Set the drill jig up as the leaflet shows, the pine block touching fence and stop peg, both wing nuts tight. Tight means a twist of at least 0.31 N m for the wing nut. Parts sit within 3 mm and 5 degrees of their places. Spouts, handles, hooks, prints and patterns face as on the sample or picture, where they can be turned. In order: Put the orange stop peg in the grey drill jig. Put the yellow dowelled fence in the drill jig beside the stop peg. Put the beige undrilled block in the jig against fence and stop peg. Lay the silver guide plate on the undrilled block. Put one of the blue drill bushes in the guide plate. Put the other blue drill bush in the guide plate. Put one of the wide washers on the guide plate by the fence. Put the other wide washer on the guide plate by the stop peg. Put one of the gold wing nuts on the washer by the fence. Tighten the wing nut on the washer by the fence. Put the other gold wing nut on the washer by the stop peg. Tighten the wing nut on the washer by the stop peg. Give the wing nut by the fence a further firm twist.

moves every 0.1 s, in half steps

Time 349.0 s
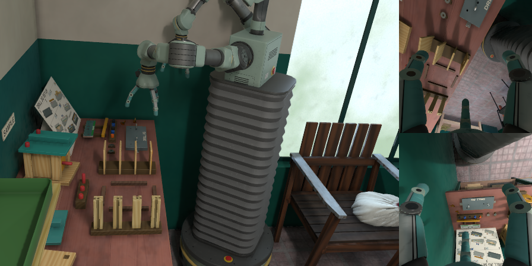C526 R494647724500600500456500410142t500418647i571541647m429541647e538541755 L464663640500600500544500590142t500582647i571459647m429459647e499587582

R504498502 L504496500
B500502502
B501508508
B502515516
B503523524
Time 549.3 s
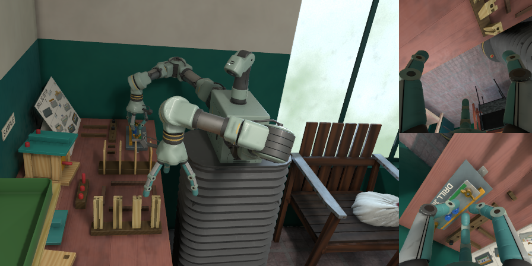C526 R448712683500600500407500463021t500479647i508511643m482510647e493647738 L497663493500600500483500599142t500582647i571459647m429459647e565613476

R500488556500540500500i507499502
R500492560500540500500
R498492564500540500500
R498496564500540500500
R498498564500540500500
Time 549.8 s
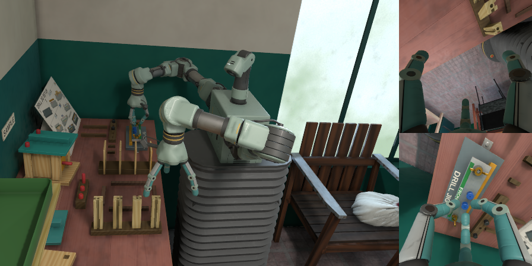C526 R447710698500600500400500498025t500479647i517510646m482510647e501648743 L497663493500600500483500599142t500582647i571459647m429459647e565613476

R500500562500540500500
R498500560500540502500
R498502556500540502500
R500506550500540500500
R500508542500540500500
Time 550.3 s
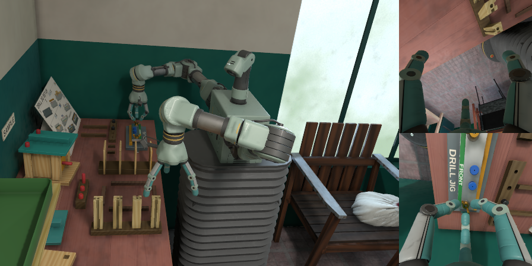C526 R446711711499600500405500531025t500479647i517510646m482510647e508651747 L497663493500600500483500599142t500582647i571459647m429459647e565613476

R500508536502540500500
R500508526502540500500
R500510516500540500500
R502508508500534500500
R502504504500520500500
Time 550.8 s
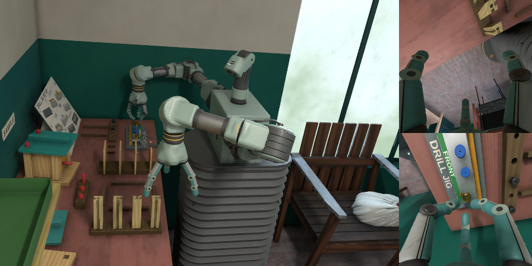C526 R446714717500600500418500558025t500479647i517510646m482510647e510653747 L497663493500600500483500599142t500582647i571459647m429459647e565613476

hold
R502498500500502502500
hold
hold
hold
hold
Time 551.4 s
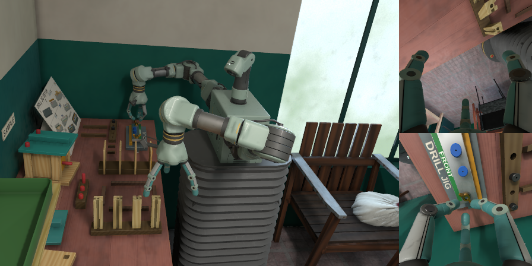C526 R446714718499600500422499563025t500479647i517510646m482510647e510653748 L497663493500600500483500599142t500582647i571459647m429459647e565613476

R500506500500492498500
R498514498500484498500
R498522498500486498500
R500520500500492500500
R502512500
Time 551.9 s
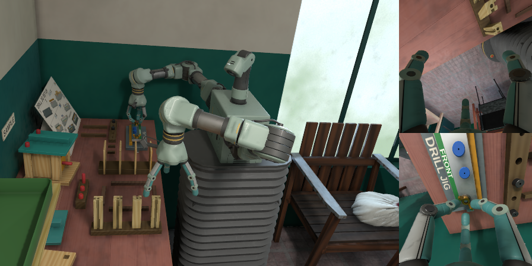C526 R445718717500600500417500556025t500479647i517510646m482510647e509653747 L497663493500600500483500599142t500582647i571459647m429459647e565613476

hold
R502498500
hold
hold
R504498500500516500500
R504498500500532500500
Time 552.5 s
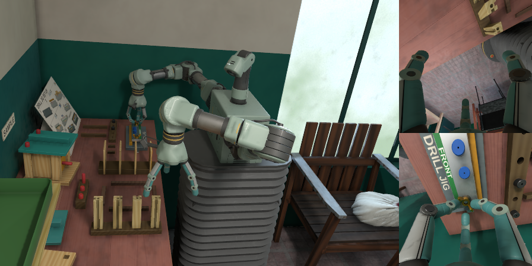C526 R445719717500600500419500558025t500479647i517510646m482510647e509653747 L497663493500600500483500599142t500582647i571459647m429459647e565613476

R506498498500544500500
R506496498500546500500
R506496498500546500500
R506496498500544500500
R506498498500544500500e500492498
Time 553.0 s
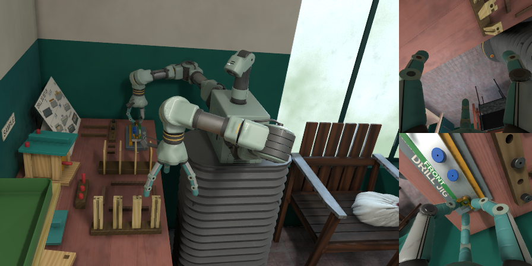C526 R446719717500600500442500581026t500479647i519510647m482510647e509654747 L497663493500600500483500599142t500582647i571459647m429459647e565613476

R506498498500544500500i498501500
R504498496500544502500i496501499
R502498496500546500500t500499500i494502499
R502498496500546500500i492502499
R502498496500546500500
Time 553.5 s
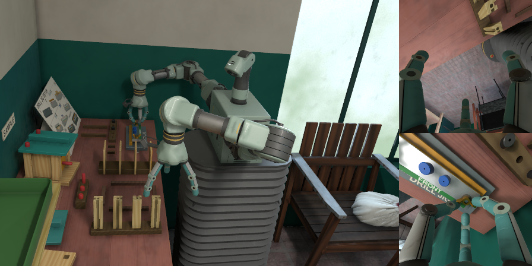C526 R447719717500600500478500598027t500480646i523509647m482510647e510653748 L497663493500600500483500599142t500582647i571459647m429459647e565613476

R502498496500546500500i490502498
R500498498500544500500i489502498
R500498498500536500500t500498501i488502497
R500498498500526500500i488503497
R500498500500518500500i487503497
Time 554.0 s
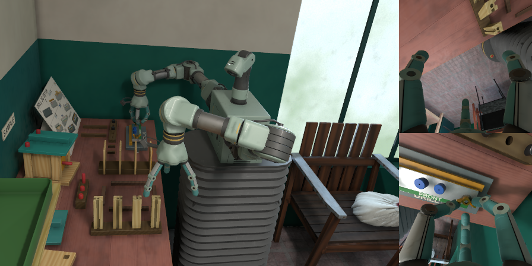C526 R448719716500600500508500600027t500480646i522510648m482510647e510653748 L497663493500600500483500599142t500582647i571459647m429459647e565613476

R500498500500516500500
R500498500500516500500t500498501i486502496
R500498500500516500500
Ri486502496
R502498502500506500500i486502496
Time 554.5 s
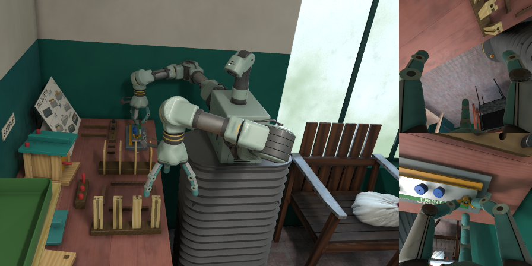C526 R447718715500600500519500598026t500480647i520511647m482510647e510653747 L497663493500600500483500599142t500582647i571459647m429459647e565613476

Rt500498500
Ri486502495
Rt500498500i486502495
R502498502500492500500
R502498502500478500500i486502495
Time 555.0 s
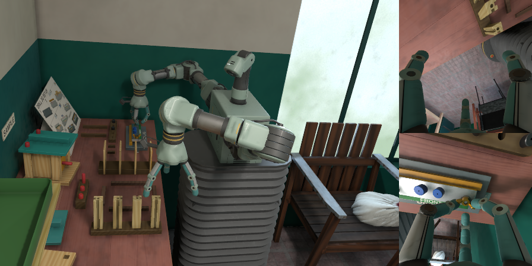C526 R447719716500600499518501598026t500479646i518510647m482510647e510653748 L497663493500600500483500599142t500582647i571459647m429459647e565613476

R502496504502466500500
R502494504502460500500
R502488504500460500500t500499501
R502482504500460500500i490501496
R504478502500468500500t500501500
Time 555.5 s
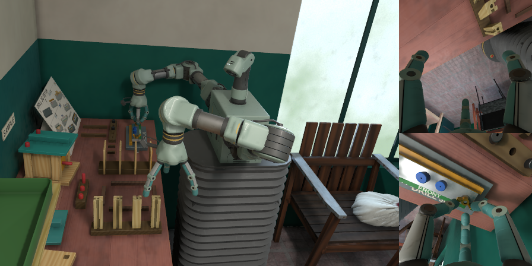C526 R447718716500600500491500600025t500478647i514513646m482510647e510653748 L497663493500600500483500599142t500582647i571459647m429459647e565613476

R504472500500480500500i493500497
R502474500500482500500t500502499i495500498
R500482500500474500500i502497501
R500492500500464500500i509497503
R500496498500458500500i510497503
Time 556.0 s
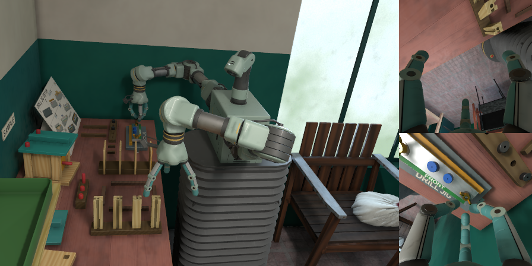C526 R447713717500600500469500595021t500479646i509512644m482510647e510652748 L497663493500600500483500599142t500582647i571459647m429459647e565613476

R500494498500456500500
R500494498500456500500i504500501
R502496498500458500500
R500496498500458500500e494490496
R500496496500458500500
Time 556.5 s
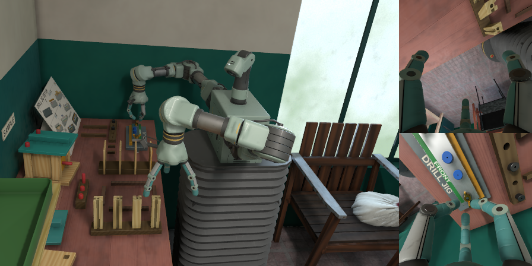C526 R447713716500600500438500579025t500479646i517510646m482510647e510652747 L497663493500600500483500599142t500582647i571459647m429459647e565613476

R498496498500458500500
R500498496500458500500
R500496498500458500500
R500496496500458500500
R500496498500458500500
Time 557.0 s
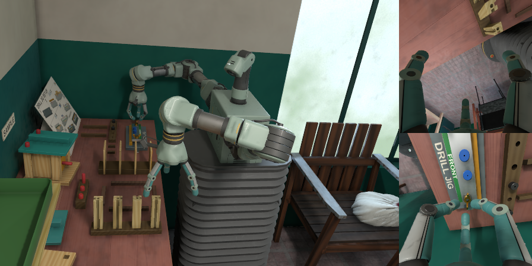C526 R446713716500600500415500553025t500479646i518510646m482510647e509651747 L497663493500600500483500599142t500582647i571459647m429459647e565613476

R498496496500458500500
R498496496500458502500
R500498496500458500500
R500498498500458500500
R500498498500458500500
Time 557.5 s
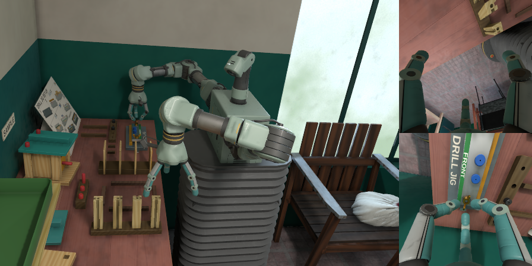C526 R445713715500600500402500520025t500479646i518510646m482510647e508652747 L497663493500600500483500599142t500582647i571459647m429459647e565613476

R500498498500458500500
R500498498500458500500
R500498498500458500500
R500496498500458500500
R500498498500458500500
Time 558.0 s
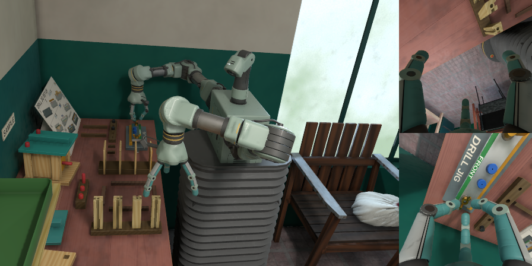C526 R445713714500600500401500485025t500479646i518510646m482510647e507652746 L497663493500600500483500599142t500582647i571459647m429459647e565613476

R500498496500458500500
R500498496500458500500
R500498498500458500500
R500498498500458500500
R500498498498458500500
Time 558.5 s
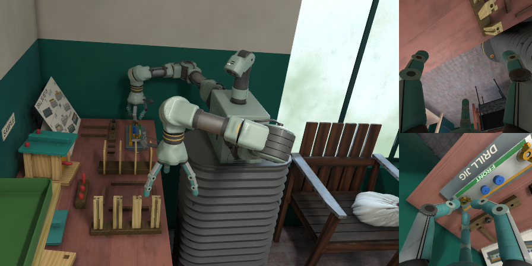C526 R444713714501600500414501449025t500479646i518510646m482510647e506653746 L497663493500600500483500599142t500582647i571459647m429459647e565613476

R500498498498458502500
R500498498500458500500
R500498498500458500500
R500498498500458500500
R500498498500458500500
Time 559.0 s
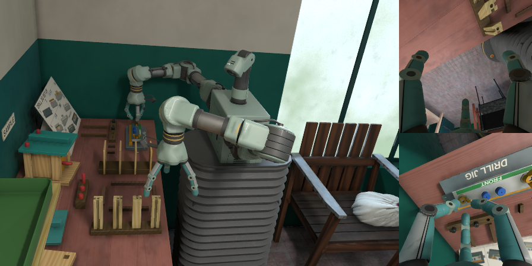C526 R444713713500600500437500423025t500479646i518510646m482510647e506653746 L497663493500600500483500599142t500582647i571459647m429459647e565613476

R502500500500458500500e498494498
R502500500500458500500
R500498500500458502500
R500498498500458502500
R500498498500458500500
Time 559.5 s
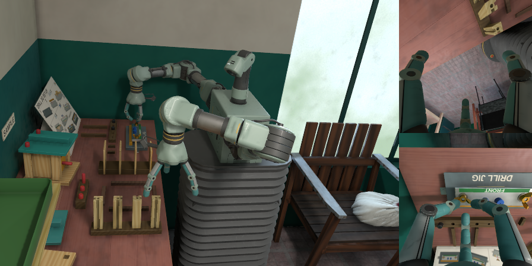C526 R443713713500600500467500406025t500479646i518510646m482510647e506653746 L497663493500600500483500599142t500582647i571459647m429459647e565613476

R502500500500458500500
R502498500500458500500
R502498500500458500500
R502498500500458500500
R502500500500458500500
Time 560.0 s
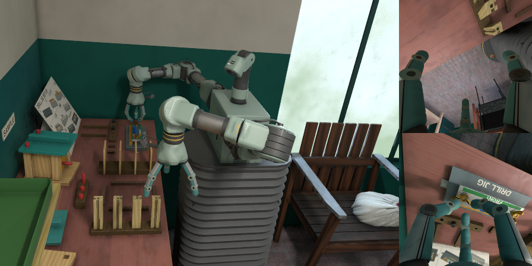C526 R443714713500600500501500400025t500479646i518510646m482510647e506653746 L497663493500600500483500599142t500582647i571459647m429459647e565613476

R502498500500458500500
R502498500500458500500
R502498498500466500500
R502498498500480502500
hold
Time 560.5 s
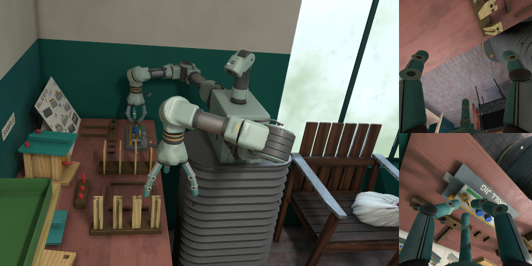C526 R443714713501600500529500404025t500479646i518510646m482510647e506654746 L497663493500600500483500599142t500582647i571459647m429459647e565613476

hold
hold
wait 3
R502506502500510500500
R500516502500520500500
R500522502
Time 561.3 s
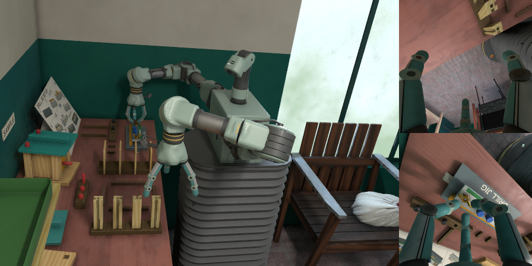C526 R443715713500600500525500403025t500479646i518510646m482510647e506654746 L497663493500600500483500599142t500582647i571459647m429459647e565613476

R502522500500508500500
hold
hold
R502498500
hold
hold
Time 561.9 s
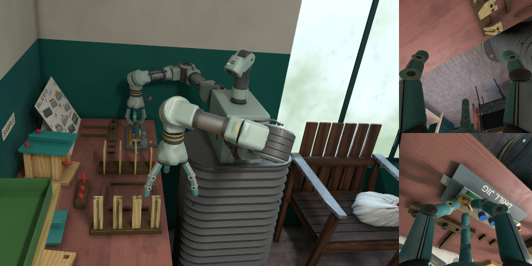C526 R443719713500600500522500402025t500479646i518510646m482510647e506655746 L497663493500600500483500599142t500582647i571459647m429459647e565613476

R500498500500516500500
R500498502500532500500
R500498502500544500500
R500496504500546500500
R500496504500544500500
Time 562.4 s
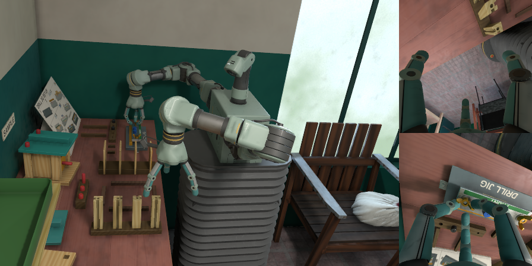C526 R442719714500600500494500400025t500480646i518510647m482510647e505655746 L497663493500600500483500599142t500582647i571459647m429459647e565613476

R502496504500544500500
R502498504500544500500
R504498504500546500500
R506498502500546500500t500499501i496501499
R508498502500546500500t500498501i494501499e496492498 Le496498502
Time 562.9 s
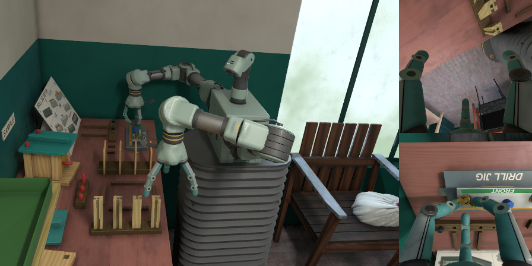C526 R442719715500600500459500409027t500481646i523509647m482510647e505655746 L497663493500600500483500599142t500582647i571459647m429459647e565613476

R508498502500546500500i493502499
R508498502500544498500i492502499
R506498500500534498500t500497501i491501498
R508498498500526500500i490501498
R508498498500520500500t500496501i488501497
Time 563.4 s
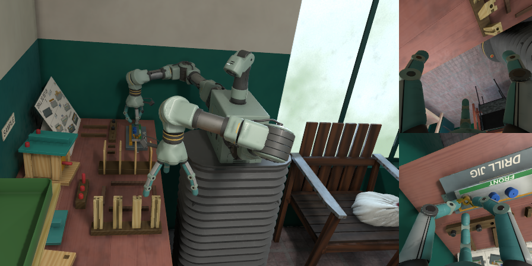C526 R442718716500600500437500422027t500481646i523510648m482510647e506654746 L497663494500600500483500599142t500582647i571459647m429459647e565613476

R508498498500518500500i487502497
R506498498500516500500
R506498498500516500500t500495501i487501496
R506498498500516500500i486501496
R506498498500516500500
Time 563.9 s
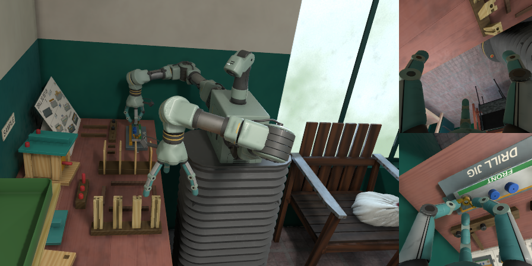C526 R442719716500600500427500432027t500480646i521510648m482510647e506654746 L497663494500600500483500599142t500582647i571459647m429459647e565613476

R506498498500518500500i485501495
R506498498500518500500t500495502i485502495
R506498498500518500500i484502495
R506498498500518500500
R506498500500528500500i484501495
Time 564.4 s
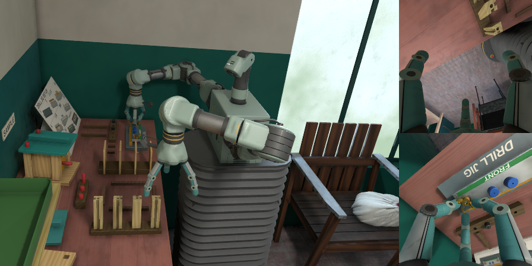C526 R442719716500600500419500442026t500480646i520510647m482510647e506654746 L497663494500600500483500599142t500582647i571459647m429459647e565613476

R506498500500536500500t500495502
R506498500500534500500
R506498500500526500500i484501494
R504498500500520500500i484501494
R504498500500518500500i484501494
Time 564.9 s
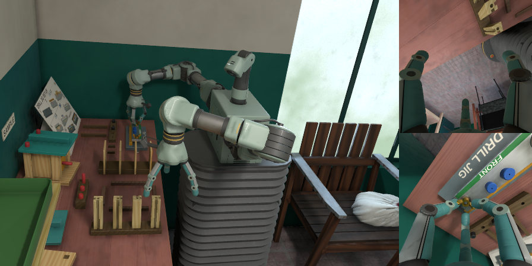C526 R443719716501600500409501459026t500478647i519511647m482510647e506654746 L497663493500600500483500599142t500582647i571459647m429459647e565613476

R502498502500516500500
R502496500500518502500
R504496502500528502500
R504496502500538500500t500498500i484500494
R504498502500546500500
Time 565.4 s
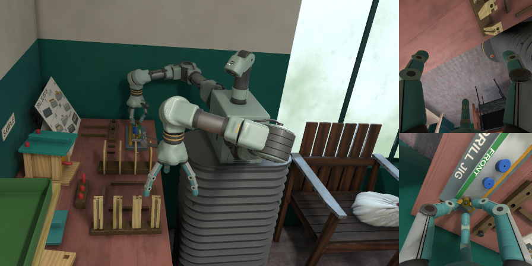C526 R443719717501600500402501480027t500477647i519511647m482510647e507654746 L497663493500600500483500599142t500582647i571459647m429459647e565613476

R504498502500546500500t500499500
R506498502500548500500
R506496502500546500500t500501500i482500494
R504496500500536500500
R504498500500526500500
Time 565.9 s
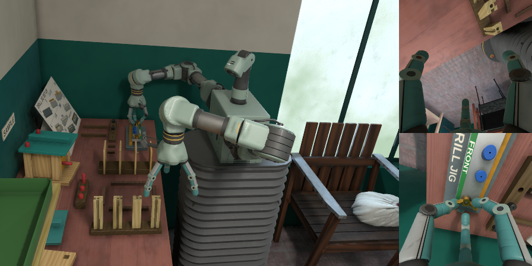C526 R444719717500600500401500512028t500478647i520511647m482510647e508654747 L497663493500600500483500599142t500582647i571459647m429459647e565613476

R502498500500520500500t500501499i481500493
R502498498500518500500i480500492
R502498500500518500500t500501499
R502498500500518500500i480500492
R502498502500518500500t500502499i480499492
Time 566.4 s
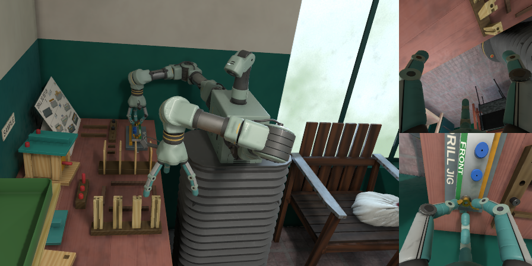C526 R444719717501600500403501525027t500478646i519511647m482510647e508654747 L497663493500600500483500599142t500582647i571459647m429459647e565613476

R502496500500518502500t500502500
R502496500500518502500
R502496500500516500500
R502498500500518500500
R502498500502520500500i479498492
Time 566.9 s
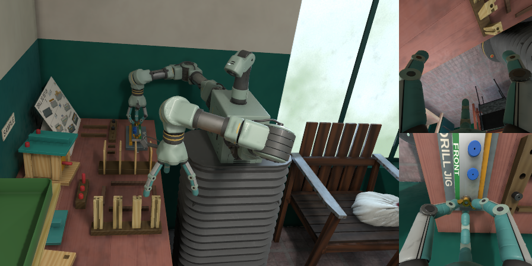C526 R445719717500600500407500536026t500480647i519511647m482510647e508654747 L497663493500600500483500599142t500582647i571459647m429459647e565613476

R502498502502528500500
R504498502500538500500
R506498502500546500500e500492498
R506498500500548502500i479498491
R506498498500548500500
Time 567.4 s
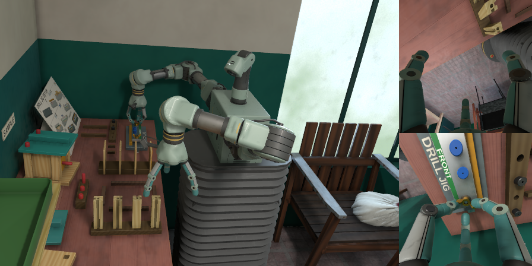C526 R445719717500600500422500563025t500480646i519510647m482510647e509653747 L497663493500600500483500599142t500582647i571459647m429459647e565613476

R504498498500546500500
R504498500500536500500
R502498500500526500500t500499500
R502498500500520500500i477499490
R502498500500498500500
